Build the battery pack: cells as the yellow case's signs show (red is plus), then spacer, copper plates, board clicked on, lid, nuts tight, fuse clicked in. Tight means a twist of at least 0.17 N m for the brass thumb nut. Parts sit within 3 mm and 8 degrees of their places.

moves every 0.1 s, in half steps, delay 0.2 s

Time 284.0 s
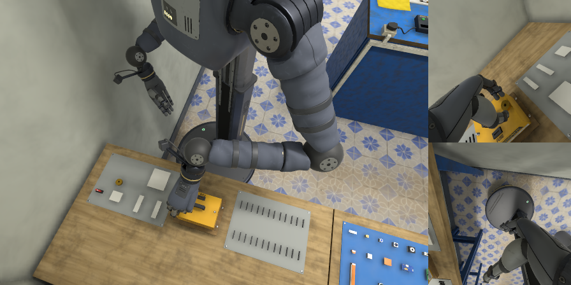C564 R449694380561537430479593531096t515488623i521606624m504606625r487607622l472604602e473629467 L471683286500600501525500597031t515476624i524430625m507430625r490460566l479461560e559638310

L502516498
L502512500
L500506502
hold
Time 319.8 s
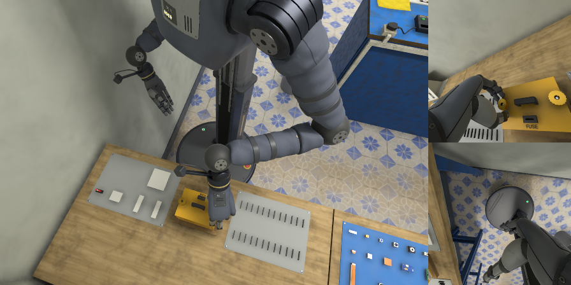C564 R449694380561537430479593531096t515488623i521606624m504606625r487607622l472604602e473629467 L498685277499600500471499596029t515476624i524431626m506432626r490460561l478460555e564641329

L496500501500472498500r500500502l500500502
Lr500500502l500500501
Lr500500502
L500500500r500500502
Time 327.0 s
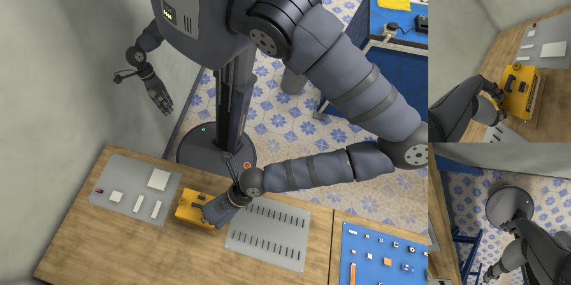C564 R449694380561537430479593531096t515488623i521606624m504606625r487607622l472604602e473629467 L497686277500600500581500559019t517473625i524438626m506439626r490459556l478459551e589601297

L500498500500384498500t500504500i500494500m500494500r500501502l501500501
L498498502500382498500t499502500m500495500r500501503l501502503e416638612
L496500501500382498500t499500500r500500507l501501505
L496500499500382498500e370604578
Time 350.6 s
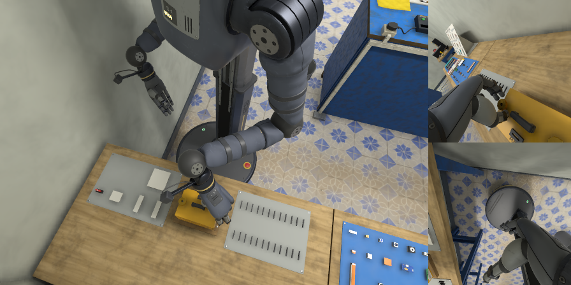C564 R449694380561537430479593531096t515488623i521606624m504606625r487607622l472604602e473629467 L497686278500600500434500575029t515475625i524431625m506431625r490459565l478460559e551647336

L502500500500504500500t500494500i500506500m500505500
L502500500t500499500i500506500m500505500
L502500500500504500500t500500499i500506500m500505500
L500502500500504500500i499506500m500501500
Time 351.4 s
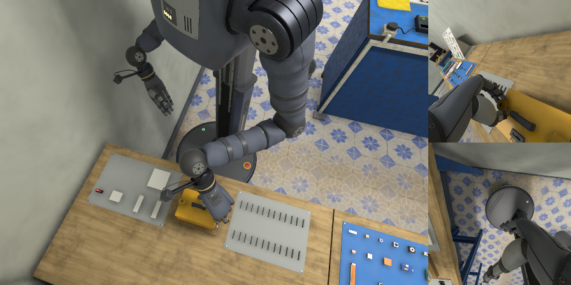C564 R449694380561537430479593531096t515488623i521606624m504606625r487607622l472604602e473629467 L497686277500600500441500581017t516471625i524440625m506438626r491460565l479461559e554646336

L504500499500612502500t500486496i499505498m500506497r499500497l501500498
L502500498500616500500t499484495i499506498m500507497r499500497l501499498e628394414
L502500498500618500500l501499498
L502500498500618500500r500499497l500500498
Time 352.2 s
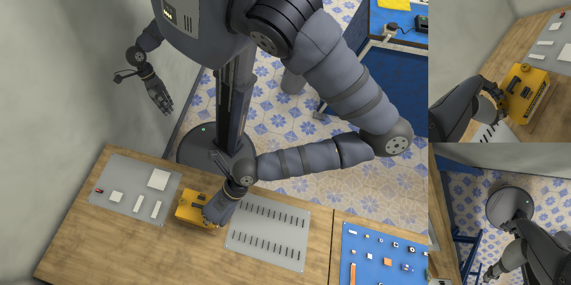C564 R449694380561537430479593531096t515488623i521606624m504606625r487607622l472604602e472629467 L497686278500600500581500558016t517470625i524440625m507438625r490459558l479460553e589603299

Lr500499499l500499499
L502500498500500500500
hold
Lt498488497i499505498m499505498r500499499
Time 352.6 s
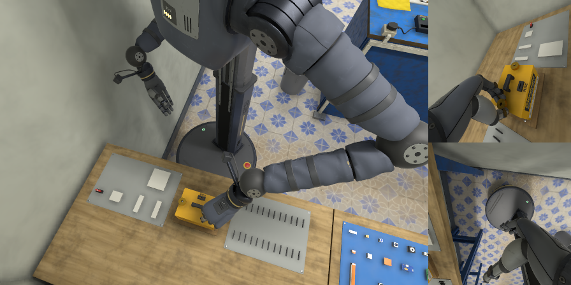C564 R449694380561537430479593531096t515488623i521606624m504606625r487607622l472604602e473629467 L497686278500600500587500548016t517470625i524440625m507438625r490458557l478459551e589599295

L500500498500492500500t499496499i500502499m500502499r499500500
L500500498500480500500t500501500i500499500m500499500r500501500
L500500498500442500500t500502500i500498500m500498500e503564558
L500500498500406500500t500503500i500497500m500497500
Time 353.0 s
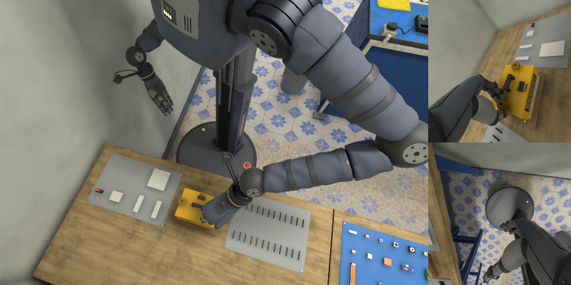C564 R449694380561537430479593531096t515488623i521606624m504606625r487607622l472604602e473629467 L497686278500600500584500554018t517471625i525439625m506438625r490458556l478459551e589601297

L500498498498386500500t500503500i500496500m500496500
L500498500500382500500t500504499i500494500m500495500r500501502l500501504e426642624
L498498500500380498500t499502499i499495500r500501506l500501503
L498500500500382498500t499500500r500500505l501501506e372610588
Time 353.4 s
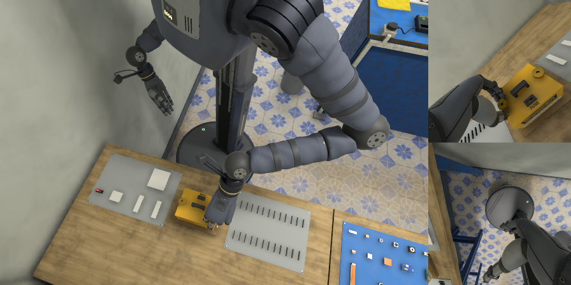C564 R449694380561537430479593531096t515488623i521606624m504606625r487607622l472604602e473629467 L498686277499600501524500597027t516475625i525434625m506433625r490459557l478460552e582627321

L496500501500382498500r500500503l501501504
L496500501500390498500r500500502l501501504e362564547
L496500503500430498500r500500502l500500502
L498500502500474498500r500500502
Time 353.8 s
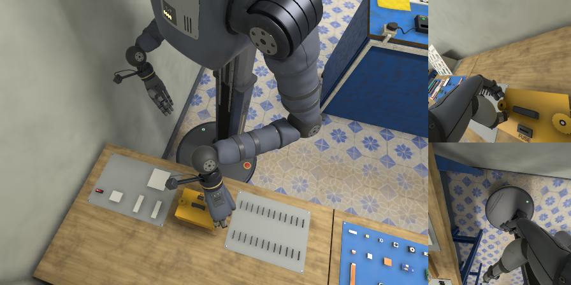C564 R449694380561537430479593531096t515488623i521606624m504606625r487607622l472604602e473629467 L498686277499600500444499583029t516476625i524431625m506431625r490460563l479461558e555646336

Lr500500502
L500500500500500500500r500500502
Lt499495500i500504500m500504500
Lt499494500i500505500m500505500
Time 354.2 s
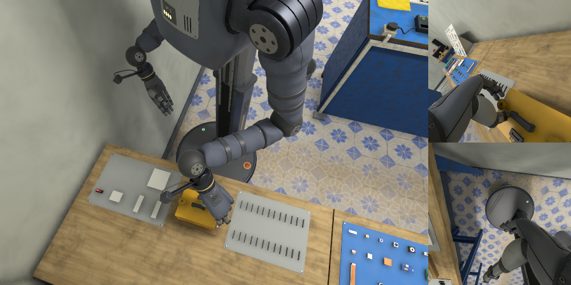C564 R449694380561537430479593531096t515488623i521606624m504606625r487607622l472604602e473629467 L498686277500600500435500576029t516476625i524431625m506431625r490460565l479461559e551647337

L500500500500502500500t500494500i500505500m500505500
L502500500500504500500t500500499i500505500m500505500
Lt500501500i500505500m500505500
L502500498500504500500i500505500m500500499
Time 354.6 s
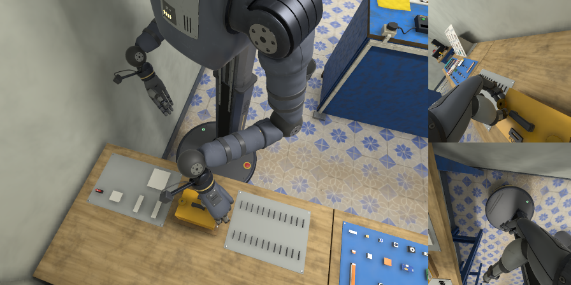C564 R448694380561537430479593531096t515488623i521606624m504606625r487607622l472604602e473629467 L497686278500600500436500576020t515472625i524437625m506437626r490459566l479461559e551647337

L500500500500504500500t500496499i500501499m500501499
L498500502500506500500t501489498i499502499m500503499r500500499l500500499
L500500500500516500500t501487497i499503499m500505499r500500497l501500497
L502500498500554500500t500491498
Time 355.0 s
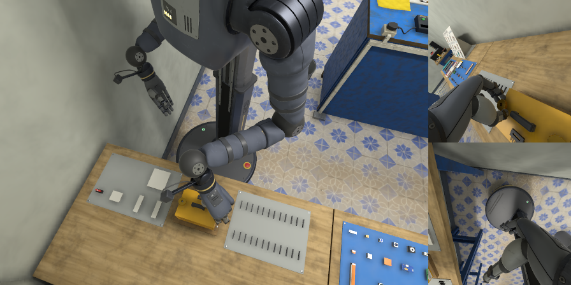C564 R449694380561537430479593531096t515488623i521606624m504606625r487607622l472604602e473629467 L497686277500600500438500578018t515472624i524439625m506438625r490459566l479461559e552646337

L502500498500594502500t500490497r500500497l501499497e616446457
L502500500500614502500t500489497i500504499m499506498r500500497
L502500500500616502500t500487496i499505498l500500498e628396414
L500500498500618500500t499485496m500505498r500500497l500500498
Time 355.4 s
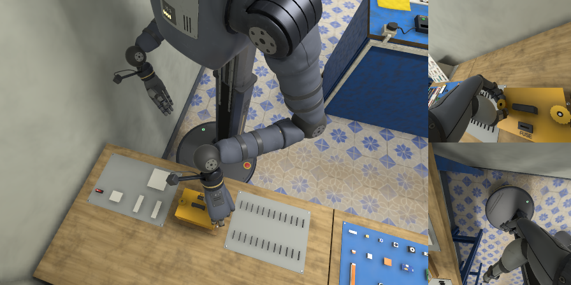C564 R449694380562537430479593531096t515488623i521606624m504606625r487607622l472604602e472629467 L497686277500600500490500600017t516471624i524439625m506439625r490459562l479460555e572637329

L500500498500618500500t498486496i499506498l500500498
L500500500500618502500r500499497l500499498e550352370
L500500500500610502500l500499498
L502498498500570502500
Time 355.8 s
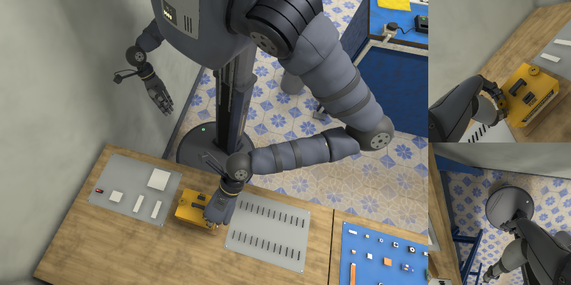C564 R449694380561537430479593531096t515488623i521606624m504606625r487607622l472604602e472629467 L497686278501600500569500573016t516471624i524439625m506439625r491459558l479460553e589610305

Lt498487496m500506497r499499499l500499499
hold
hold
Lr500499499
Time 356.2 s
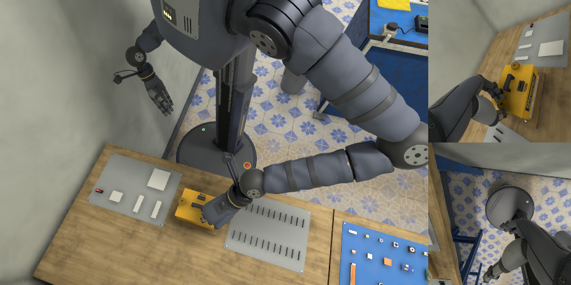C564 R449694380561537430479593531096t515488623i521606624m504606625r487607622l472604602e473629467 L497686278500600500587500549016t516470624i524439625m506439625r490458557l478458551e589599295

hold
L502498498
hold
hold
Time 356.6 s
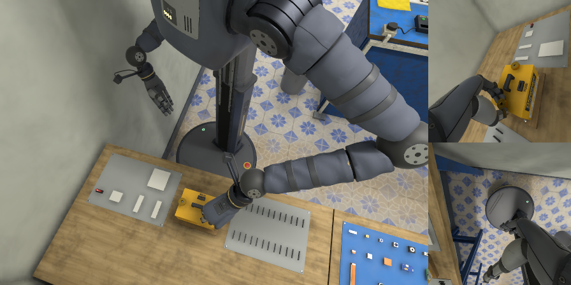C564 R449694380561537430479593531096t515488623i521606624m504606625r487607622l472604602e473629467 L497686277500600500587500549016t516470624i524439625m507439625r490457556l478458551e589599295

L502498498500494500500t498489497i499505498m500505498
L502498498500480500500t499495499i500502499m500502499
L500500498500442500500t500501500i500499500m500499500
L500500498500406500500t500502500i500498500m500498500e490616606
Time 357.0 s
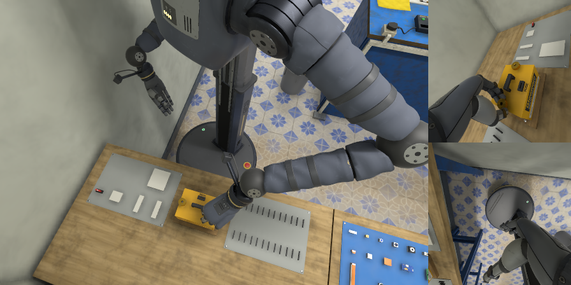C564 R449694380561537430479593531096t515488623i521606624m504606625r487607622l472604602e473629467 L498686277500600500584500554017t516471624i524439625m507439625r490457556l478458551e590600297

L502498500500386500500t500502500i500497500m500497500
L500498502500390500500t501503500i500496500m500496500e433632617
L498498502500428498500
L496500501500472498500t500501500i500496500m500497500r500502503l500500502
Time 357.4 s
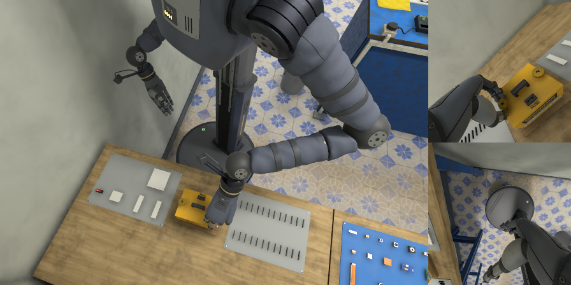C564 R449694380561537430479593531096t515488623i521606624m504606625r487607622l472604602e473629467 L498686277499600500519500598025t516475624i524435625m507435625r490457556l478458551e583626320

Lm500497500r500502506l500501503
Lr500500505l501503504
Lr500500502l501502505
Li499500500r500500502l500500503
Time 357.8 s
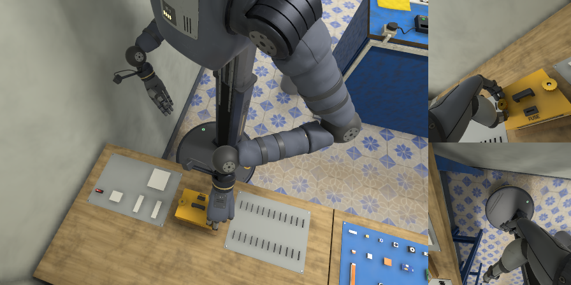C564 R449694380561537430479593531096t515488623i521606624m504606625r487607622l472604602e473629467 L498686277500600500514500599029t516475624i524432625m507432625r490459561l478460554e580630324

Lr500500502l500500503
L498500502r500500502
L498500502r500500502
Lr500500502l500500501
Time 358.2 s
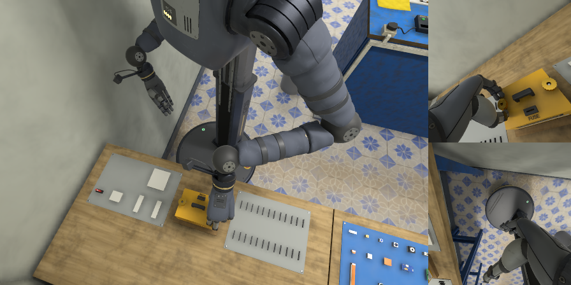C564 R448694380561537430479593531096t515488623i521606624m504606625r487607622l472604602e473629467 L498686277500600500514500599029t516475624i523431625m507431625r490459564l479461559e580630324

hold
Lr500501501
Lt499495500i500504500m500504500
L500500500500502500500
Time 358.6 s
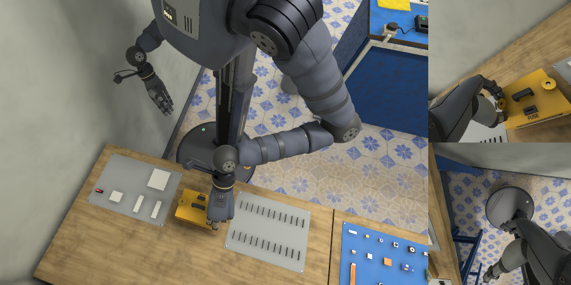C564 R449694380561537430479593531096t515488623i521606624m504606625r487607622l472604602e473629467 L497686278500600500514500599028t516475624i523432625m507432625r490460566l478461559e579630324

Lt500495500i500504500m500504500
L502500500500502500500t500500499i500504500m500504500
L500500498500504500500t500501500i500504500m500504500
L500500498500504500500i500505500m500505500
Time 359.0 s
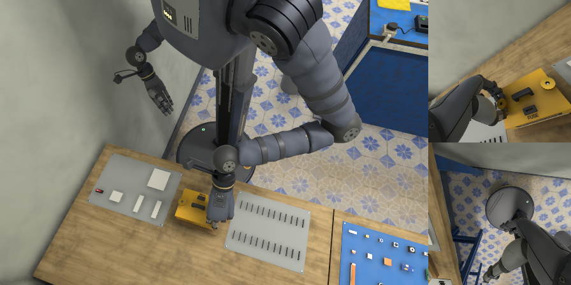C564 R449694380561537430479593531096t515488623i521606624m504606625r487607622l472604602e473629467 L498686278500600500516500599020t515471624i523436625m507436625r490460566l478461559e580630324

L500500500500506500500t500495499i500500499m499500499
L500500502500508500500t501488497i500501499m499501499r500499498l501500498
L500500502500528500500t501484496i499504499m499504498r500500497
L500498500500560500500t500490498i499504499m500503499r500500497l501500497e545428436
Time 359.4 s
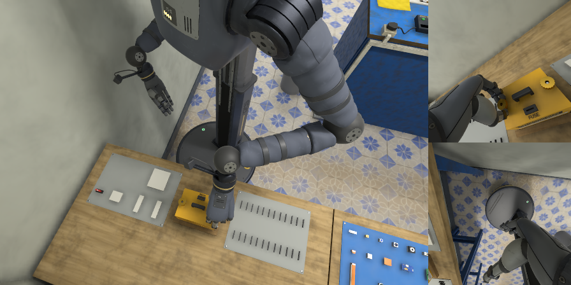C564 R449694380561537430479593531096t515488623i521606624m504606625r487607622l472604602e473629467 L498686278500600500520500598018t515471624i524438625m506438625r490460565l479461559e581629322

L500500498500582500500t500492498m500504499r500500497
L500500498500590502500t500491497i499506498m500504498r500500497l501500498
L500498498500572502500t500489497m500505498r500500497l500500498
L502498498500536500500t500487496r500500497l500500498
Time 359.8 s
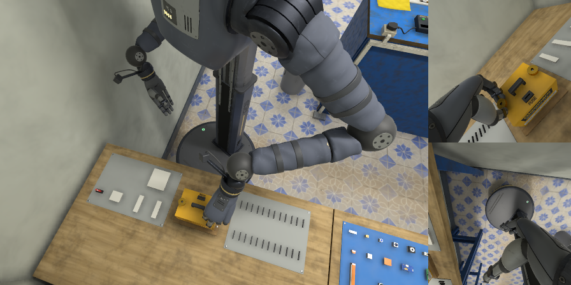C564 R449694380561537430479593531096t515488623i521606624m504606625r487607622l472604602e473629467 L497686278500600500566500575017t516470624i523438625m506438625r490460561l479461556e589611307

L500498500500510500500t499487496i499506498l500500498
Lt498487496r500499497l500499498
Ll500499498
L500500498
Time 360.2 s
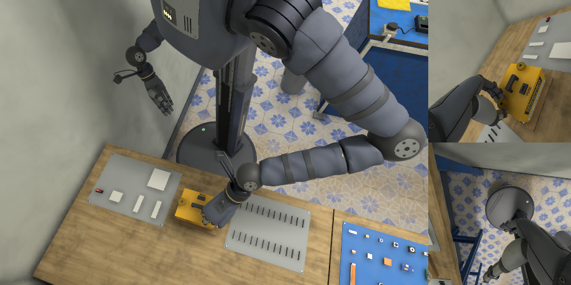C564 R449694380561537430479593531096t515488623i521606624m504606625r487607622l472604602e473629467 L498686278500600500577500563017t516470624i523437625m506438625r491460558l479460553e590605301

Lt499491498i500505499m500503499
L500498500500494500500t499497499i500502499m500501499
L500500498500480500500t500501500i500499500m500499500r500500501l500500501
L498500498500448500500t500502500i499498500m500498500e491564557
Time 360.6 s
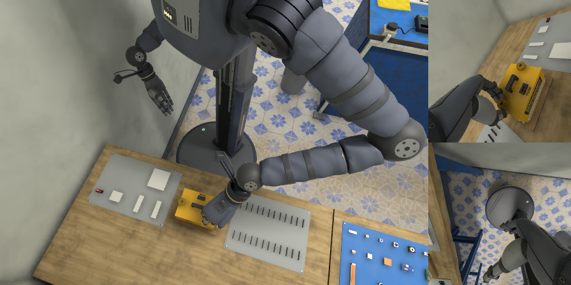C564 R449694380561537430479593531096t515488623i521606624m504606625r487607622l472604602e473629467 L498686278500600500576500565018t516470624i524437625m506438625r491459557l479460552e590605302

L500498500500418500500t500503500i500496500m500497500
L500500502500402500500i500496500m500496500
L498500502500398500500e420618603
L498500500500398498500m500497500r500500502l500500502
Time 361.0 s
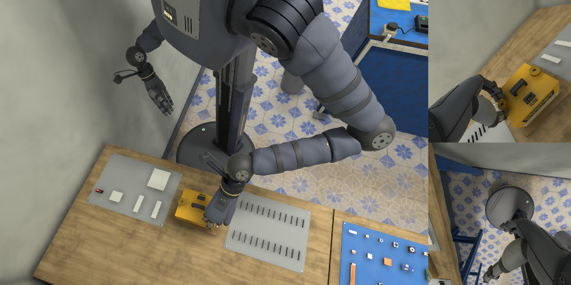C564 R449694380561537430479593531096t515488623i521606624m504606625r487607622l472604602e473629467 L498686277499600500535500594025t516474624i523434625m506435625r491459558l478460553e585623318

L498500500500398498500t499501500i500499500r500501504e385590571
L498500500500398498500l501502503
L498500500500404498500r500501503l501502503
L498500502500432500500
